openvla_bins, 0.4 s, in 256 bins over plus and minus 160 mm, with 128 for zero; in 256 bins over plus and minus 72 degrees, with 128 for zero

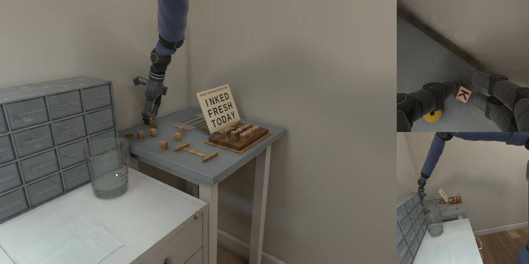R -207 -63 1201, -27 81 53, 16 -50 85, 21, tips 0 -22 177, 15 21 178, -15 21 178. Base. Camera 409, -1 -93 -36

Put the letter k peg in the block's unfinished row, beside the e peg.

128 128 128 128 128 128 14 128 133 127 128 122 128 128 122 128 128 128 128
